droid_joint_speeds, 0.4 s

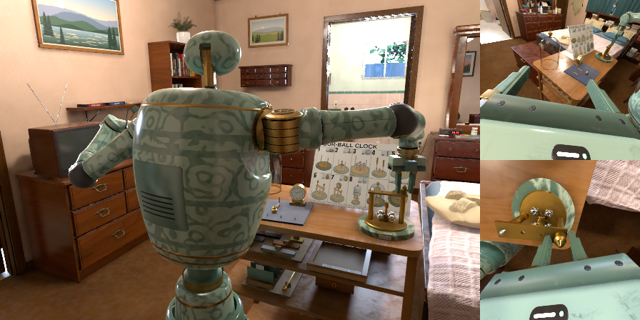R joints 105 51 -115 61 -103 90 -51, 568 -458 159, 0 0 -100, 52 -85 0, 32. L joints -38 35 78 123 -78 91 -85, 277 454 332, 77 -59 -26, -63 -77 -11, 110. Torso joints 319. Base. Camera -656 -623 537, 79 57 -23, 58 -82 -2

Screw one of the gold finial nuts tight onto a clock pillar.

[0.04, 0.00, -0.07, 0.02, 0.03, -0.04, -2.06, 0.71, 0.00, 0.00, 0.00, 0.00, 0.00, 0.00, 0.00, 0.00, 0.000, 0.000, 0.000, 0.000]
